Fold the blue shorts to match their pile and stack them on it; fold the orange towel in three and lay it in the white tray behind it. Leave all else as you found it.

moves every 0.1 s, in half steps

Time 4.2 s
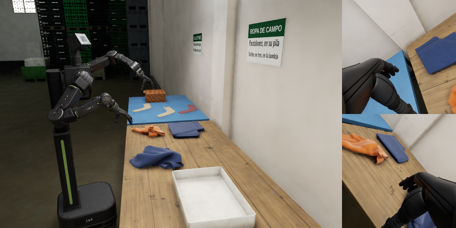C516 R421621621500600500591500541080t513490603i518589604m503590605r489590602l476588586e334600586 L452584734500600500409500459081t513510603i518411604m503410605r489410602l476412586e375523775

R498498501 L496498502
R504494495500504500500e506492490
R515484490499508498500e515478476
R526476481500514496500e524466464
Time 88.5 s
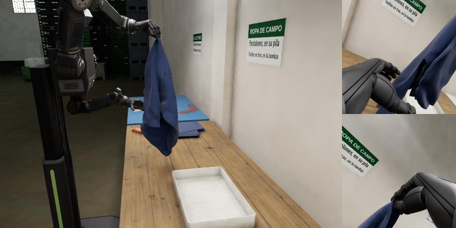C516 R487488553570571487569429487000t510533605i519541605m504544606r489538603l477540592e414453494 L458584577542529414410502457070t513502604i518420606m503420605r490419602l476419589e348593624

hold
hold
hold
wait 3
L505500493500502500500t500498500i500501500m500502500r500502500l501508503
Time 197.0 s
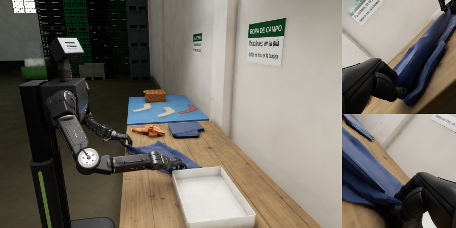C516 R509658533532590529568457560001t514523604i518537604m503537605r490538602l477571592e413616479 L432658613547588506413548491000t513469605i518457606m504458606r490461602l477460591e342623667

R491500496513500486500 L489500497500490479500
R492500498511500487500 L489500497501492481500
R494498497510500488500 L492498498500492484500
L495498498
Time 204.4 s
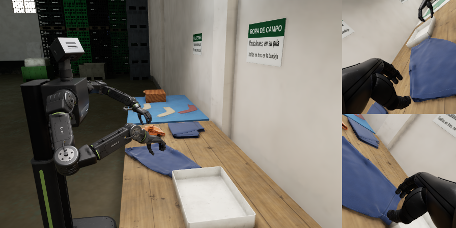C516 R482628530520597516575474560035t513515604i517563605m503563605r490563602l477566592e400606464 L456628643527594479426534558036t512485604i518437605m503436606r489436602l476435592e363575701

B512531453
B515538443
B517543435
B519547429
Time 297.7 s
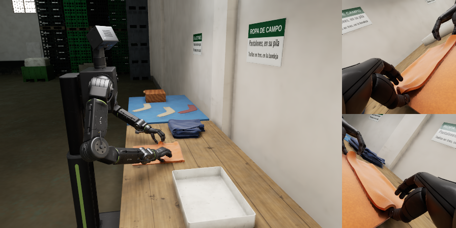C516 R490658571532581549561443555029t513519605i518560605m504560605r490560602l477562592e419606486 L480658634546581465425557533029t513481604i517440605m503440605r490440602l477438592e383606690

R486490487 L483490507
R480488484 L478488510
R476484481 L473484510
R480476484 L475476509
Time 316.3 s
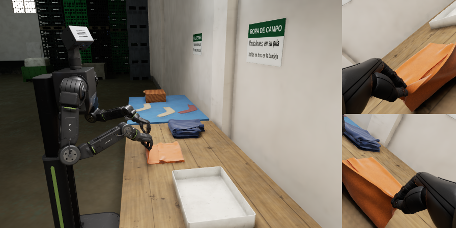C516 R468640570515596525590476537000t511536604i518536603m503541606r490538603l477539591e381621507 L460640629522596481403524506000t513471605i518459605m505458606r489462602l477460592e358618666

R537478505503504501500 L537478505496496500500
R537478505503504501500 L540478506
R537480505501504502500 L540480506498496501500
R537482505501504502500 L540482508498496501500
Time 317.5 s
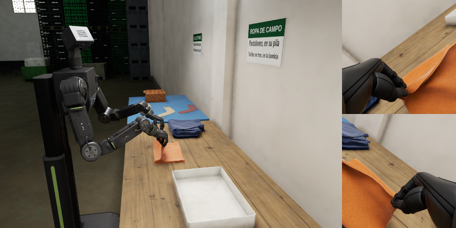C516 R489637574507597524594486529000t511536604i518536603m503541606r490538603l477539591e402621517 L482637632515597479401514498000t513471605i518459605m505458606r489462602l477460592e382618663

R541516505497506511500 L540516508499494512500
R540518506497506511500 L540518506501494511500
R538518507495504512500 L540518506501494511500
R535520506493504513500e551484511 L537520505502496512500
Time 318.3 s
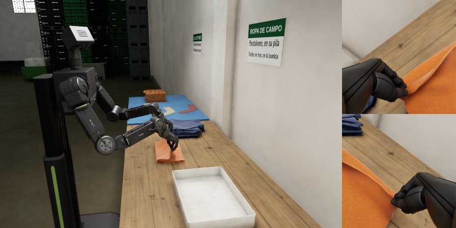C516 R502645576493598517597503524000t511539603i518537604m503542607r490538603l477539591e419616523 L495645634499598482400497492000t513471605i517459605m505458606r489462602l477460592e399615658

R528526506490504512500e550474509 L529526503506496515500
R527526504490504512500e546472510 L526526502506496515500
R524526503490504512500e544472510 L525526500506496515500e545474492
R522526504492504511500e541472512 L523526501505496513500e546470498
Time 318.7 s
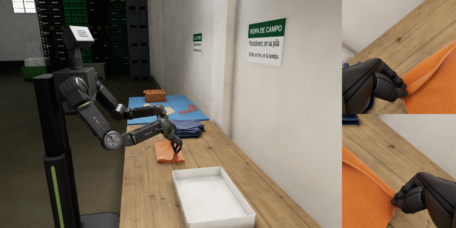C516 R506650576485598511597512522000t511539603i518537604m503542607r490538603l477539591e427612525 L500650634490598484401488490000t513471605i517460605m505458606r489462602l477460592e406611656

R520524503492504511500e539474513 L522526502504496512500e543470500
R520524503494502510500e535474515 L520524503504496512500e541472496
R517524502494502510500e534474516 L517522502503498510500e539472493
R517524502493502508500e532476517 L515522503503498510500e538472491
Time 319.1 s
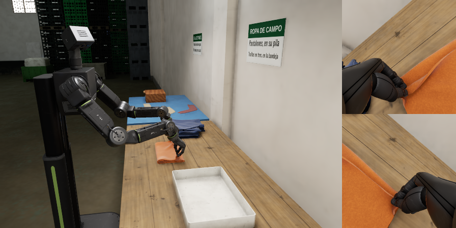C516 R510655577479598508596519520000t511539603i518537604m503542607r490538603l477539591e433608527 L503655635483598486403482487000t513471605i517460605m505458606r489462602l477460592e413606655

R514522501495502507500e530476518 L514524501503498510500e536472490
R513522502495502507500 L513522502503498510500
R510520502495502507500 L512520501504498507500
R507512501
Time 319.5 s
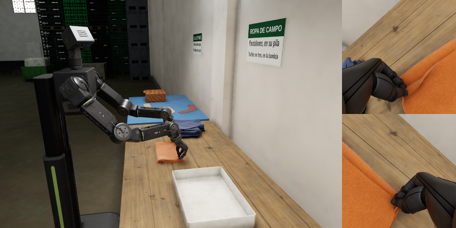C516 R512659577475597505595524518000t511539603i518537604m503542607r490538603l477539591e437604530 L505659635478597488404476486000t513471605i517460605m505458606r489462602l477460592e418602654

hold
L498500501500500500500
hold
hold
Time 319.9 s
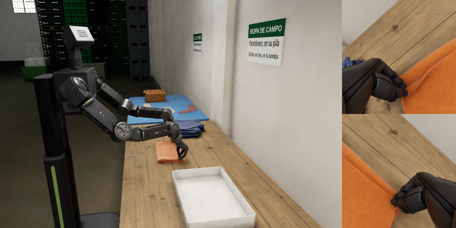C516 R513659577475597504595524518000t511539603i518537604m503542607r490538603l477539591e438603531 L506659636478597488404476486000t513471605i517460605m505458606r489462602l477460592e419602653

hold
Rt505522488i498489494m501491494r499503500l499503501 Lt504469485i498514493m499508495r500497501l499498501
Rt503503497i501508502m500506498r498514502l497513503 L497496499t501488495i500496500m498493499r499487502l497488502
Rt502478502i502526503m500521499r499525501l498526502 Lt500513500i500476502m499481500r499471502l498474501
Rt503469503i502531502m502528499r500527500l502526500 Lt499524500i500473501m501473500r500473500l500472500
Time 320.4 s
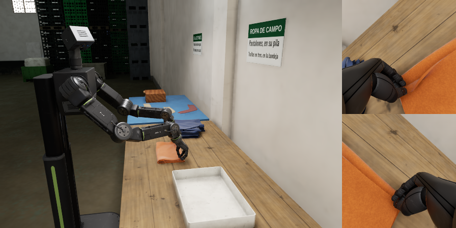C516 R513659577474597504595524518007t512531603i519550606m502553606r488555604l474557594e438603531 L506659635478597488404476486012t513472604i518448607m502447606r488444604l473443594e419602653

Rt502467502i500527500m502521499r500522499l503521498 Lt499529500i499476499m501478499r501482499
Rt500482500i498515499m501513499r501512498l502511498 Lt500516499i500485498m501485498r501492498l502490498
Rr501506499l501507499 Lt500505499i499491499m500492499r501494499l502495498
Li500497500m500496500
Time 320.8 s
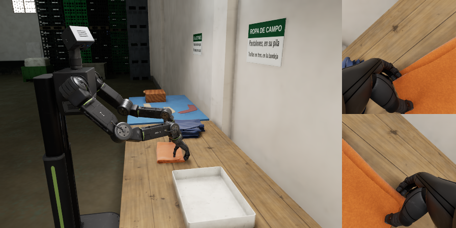C516 R513659577474597504595524518051t513507605i518571606m503571605r489571602l476574592e438603531 L506659635478597488404476486053t513493604i517428605m503428605r490430602l476428592e419602653

Lm500499500r500497500
Rl500501500 Lm500501500
hold
R497496499 Lm500501501
R497494499 L498494501
R497492499 L497492499
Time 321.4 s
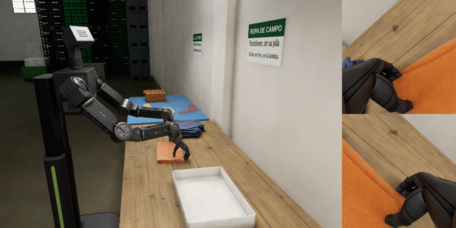C516 R513659577474597504595524518052t512506604i518571606m503571605r489572602l477575592e438603531 L506659636478597488404476486052t512493604i518428605m503428606r490428602l477426591e419602653

R497490499 L497490499
R498490501 L497490499
R498490501e511490494 L500490500
R500490500e513486491 L500490500
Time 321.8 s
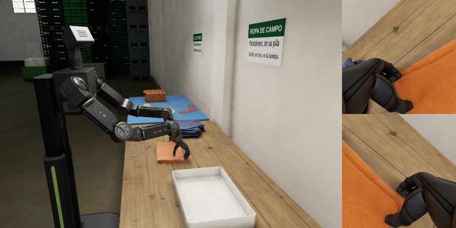C516 R513657577475597504595524518052t512506604i518571606m503571605r489572602l477575592e438603530 L506657635478597488404476486052t512493604i518428605m503429606r490428602l477426591e419602653

R499488498e512488489 L500488500
R499486498 L497486499
R497482499 L496482500e506492511
R496478500 L496480500e506488515
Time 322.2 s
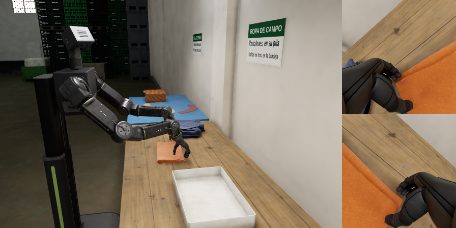C516 R513655577475597504595524517052t512507604i518571606m503571605r489572602l477575592e439602528 L506655635478597488404476486052t512493604i518428605m503429606r490428602l477426591e419601654

R490476498 L491476500e502490517
R481474499 L482474496e495500516
R474472498 L474472494
R467470497 L468470490
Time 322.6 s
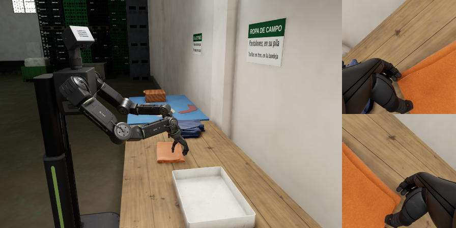C516 R510651577475597504595524517052t512507604i518571606m503571605r489572602l477575592e438602526 L503651635478597488404476486052t512493604i518428605m503429606r490428602l477426591e418601658

R462474497499500498500 L463474490
R460480497500498496500 L461480491501502497500
R458488498502498490500 L459488490502504490500
R455494497502496483500 L457494491504508482500
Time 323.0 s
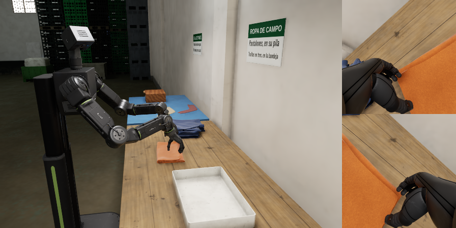C516 R504648576479598504596520518052t512507604i518571606m503571605r489572602l477575592e434605521 L497648633481598489403480487052t512493604i518428605m503429606r490428602l477426591e413604661

R452498499503494476500 L453498489503510476500
R449500498502492474500 L451500490504512473500
R449500498503492471500 L451500490504512473500
R451502497503494471500 L451500490506512472500
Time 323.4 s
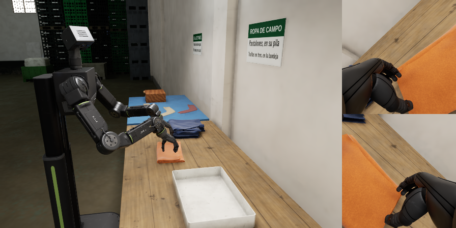C516 R496648576495600505597504522052t512507604i518571606m503571605r489572602l477575592e426610514 L490648632496600493400496493052t512493604i518428605m503429606r489428602l477426591e402610666

R451502497503494471500 L451502490506514472500
R452504499504492473500 L454504490506512472500e432522516
R453504498502492474500e441522475 L454504490504512473500e432520513
R456506498502494474500e440520477 L457506491504512473500
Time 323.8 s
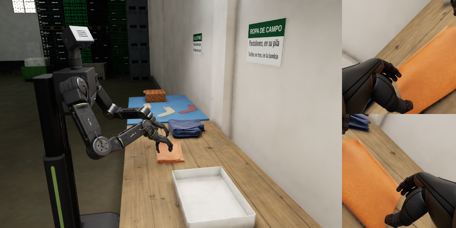C516 R489648576511599507596488526052t512507604i518571606m503571605r489572602l477575592e416614507 L482648630512599496401512500052t512493604i518428605m503429606r489428602l477426591e390613670

R460506497502494474500 L458506493503512476500
R460508497503494476500 L460506494504510478500
R462508497502494478500 L465508494504508478500
R467508497503496480500 L469508494503508480500
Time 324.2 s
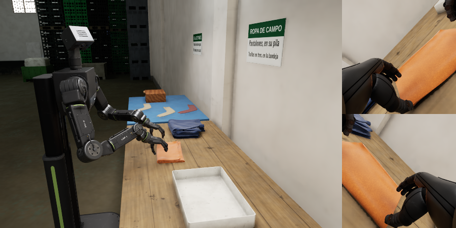C516 R483649575524597509592474529052t512507604i518571606m503571605r489572602l477575592e407616504 L477649629526597497404526507052t512493604i518428605m503429606r489428602l477426591e380615672

R475506500501496486500 L475508495501506486500
hold
L493502499500502496500
R497500499
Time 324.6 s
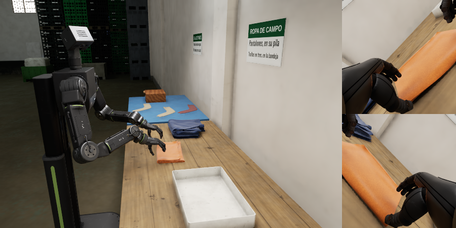C516 R481650575529595510590470530052t512507604i518571606m503571605r489572602l477575592e403617502 L474650629531595497405531509052t512493604i518428605m503429606r489428602l477426591e375616672

hold
hold
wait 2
R500504500t500505500i500496500m500495500r500495500l500496500 L504504498t500495500i500505500m500505500r500505500l500507500
R501510502500502500500 L508510498
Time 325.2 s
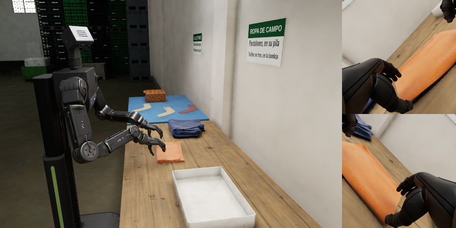C516 R481650575529595510590470530051t512507605i518571606m503571605r489571602l477574592e402617502 L475650629531595497405531509051t512493604i518429605m503429606r489429602l477428591e375616672

R502516504t500505500m500495500r500495500l500496500 L512514498t500495500i500505500m500505500r500505500l500505500
R500520504500504500500t500501500i500500499m500499500r500497500l500496500 L512518498500502500500t500497500i500501500m500501499r500503500
R499522503t501507499i500496499m500498499 L512522496t501489499i500505499m500503499
R499524503502504499500t500501500i500497500m500499500l500499500 L510524497500502500500t500499500i500501500m500501500
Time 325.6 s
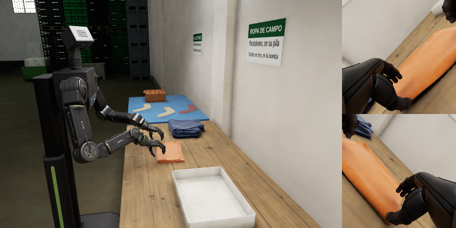C516 R481654576529595509591470529042t513512604i517567605m503566605r490566602l477568592e402618504 L477654628531595496405531510040t513486604i518434605m503434605r490434602l477433591e377616671

R499524503t500505500m500498500l500499500 L508524498t500493499i500505500m500503500
R498526501500504500500t500499500m500500501 L504524500t500504500i500499500m500500501
R498524501 L502524499500502500500
R497524499 L500524500i500498500m500499500
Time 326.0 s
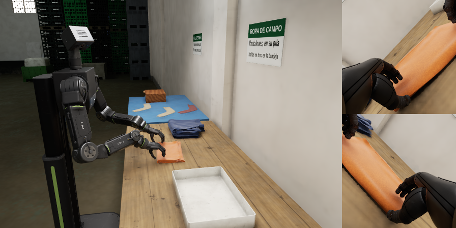C516 R481658576529595509591470527038t513514604i517565605m503565606r490566602l477567592e400619506 L478658628531595496405531511037t513485604i518436605m504435606r490434602l477433591e377617669

R499522498t500499500 L499522498
R499520498 L499518498
L497512499
hold
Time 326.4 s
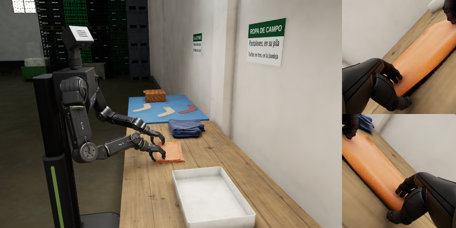C516 R481661576529595509591470527038t513514604i517565605m503566606r490566602l477567592e399619507 L478661628531595496406531511039t513486604i518435605m504435605r490434602l477433591e377617668

L498504501
Lt500501501
hold
Lt499502501
R500502500501500497500t500504501i500495500m500494500r500495500l500496500 L500504500501500497500t500496500i500505500m500505500r500505500l500506500
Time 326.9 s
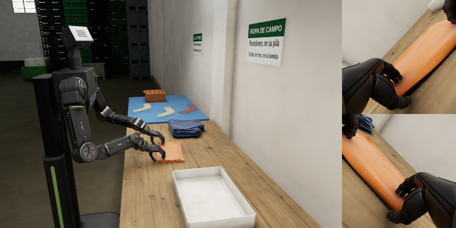C516 R481661576529595509591470527038t513514604i517565605m503566606r490566602l477567592e400619507 L478661628530595496405531511038t513485604i518435605m504435605r490434602l477433591e378617668

R503504501501500493500 L504506500501500493500
R505504502502500490500t500504500i500495500m500494499r500495500 L506506499500500491500i500505500m500505500r500505500l500506500
R508504502503500489500t500501500i500499500m500499500r500495500l500496500 L507506501499500489500t500496500i500504500m500504500r500504500
R507504501503500489500t500506499i500496499m500497499r500493500l500492500 L504504500499500489500t500496500m500502500r500506500l500505500
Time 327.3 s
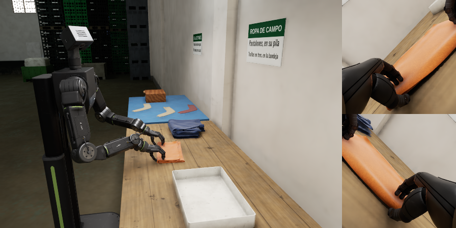C516 R482661576534594510590465526028t513519604i517560605m503560605r490559602l477562592e398620508 L479661628535594496407535511027t513480604i518441605m504441605r490440602l476439591e377618667

R505502502t501512497i500493498m500496499 L504504500t501485497i500508499m500504499r500506500l500505500
Rt501517496i500490498m500494499 Lt502477492i500513496m500507497r500505500l501505500
Rr500497500l500497500 Lt501483494i500510497m500506498r500504500l501504500
Rt500506499i500496500r500497500l500497500 Lt500495499i500505499m500504500r500504500l500504500
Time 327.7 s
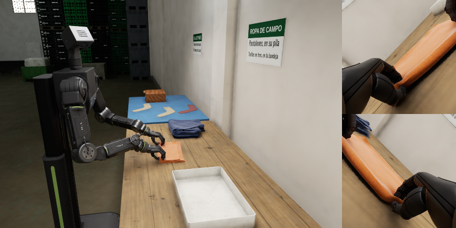C516 R483662577536593511589463526009t514532602i518552604m503555605r490554602l476555592e397620509 L480662628537593495408537511007t515466600i518448604m503445604r490446602l477445592e376619666

Rt499499501i500498500m500498500r500496500l500496500 Lt499503502i500501500m500502501
Rt499497501 Lt499504502r500503500l500503500
Rt499496501i500499500m500498500r500497500l500497500 Lt498504502i500501500m500502500r500504499
Rt499497501 Lt498503501l500502500
